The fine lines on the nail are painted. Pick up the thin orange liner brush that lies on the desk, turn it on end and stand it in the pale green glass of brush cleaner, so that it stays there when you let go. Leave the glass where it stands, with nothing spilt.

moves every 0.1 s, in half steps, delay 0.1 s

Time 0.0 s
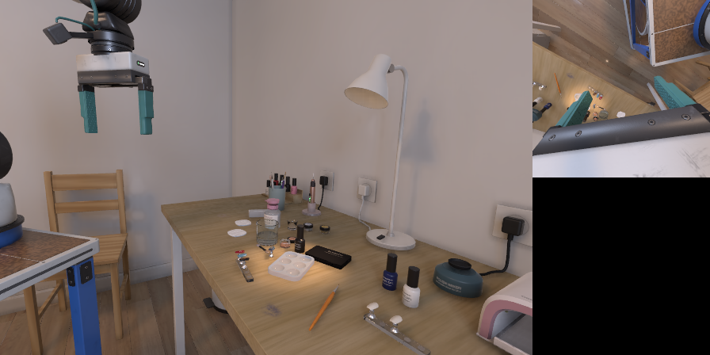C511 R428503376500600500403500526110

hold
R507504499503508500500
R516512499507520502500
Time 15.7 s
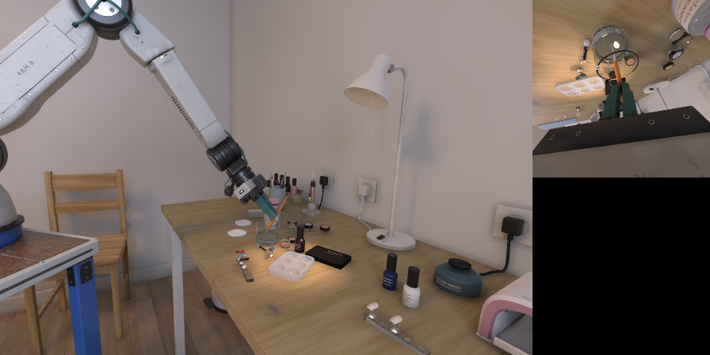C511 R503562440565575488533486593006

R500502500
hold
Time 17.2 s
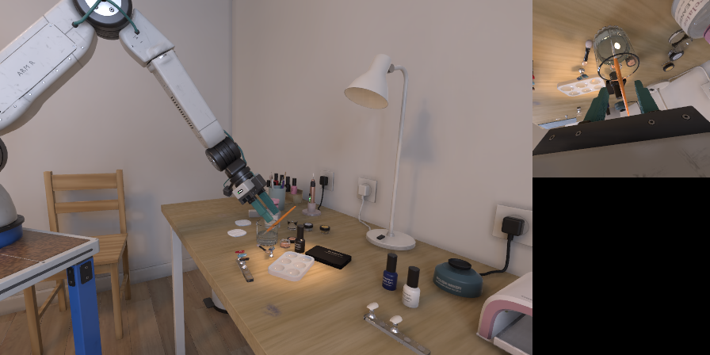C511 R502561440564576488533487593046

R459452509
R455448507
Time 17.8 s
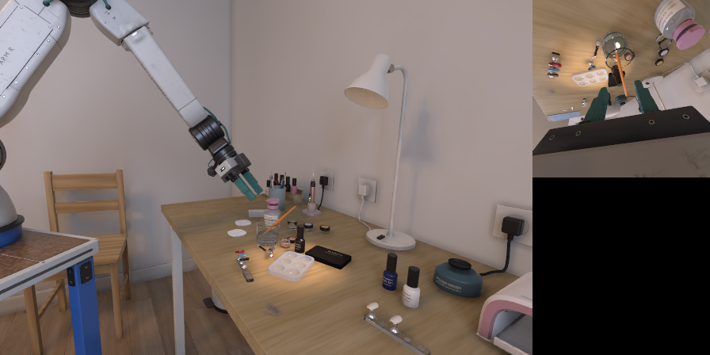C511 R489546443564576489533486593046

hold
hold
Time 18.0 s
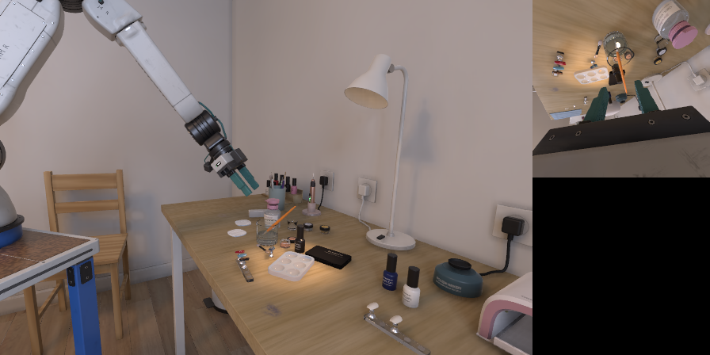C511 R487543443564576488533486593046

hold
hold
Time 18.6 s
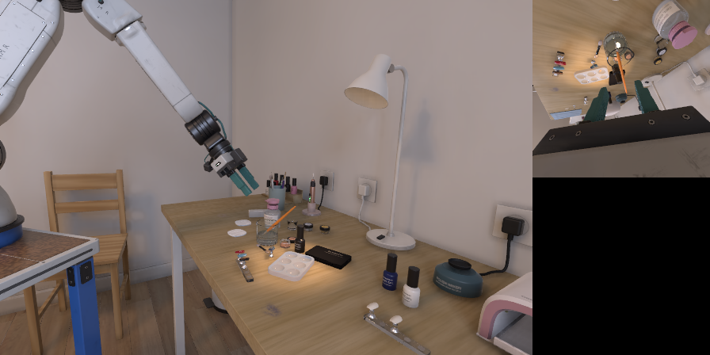C511 R487544443564576488533486593046

hold
hold
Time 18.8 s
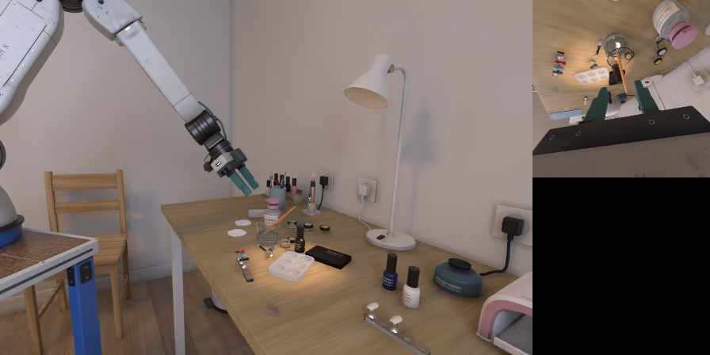C511 R487544443564576488533486593046

done
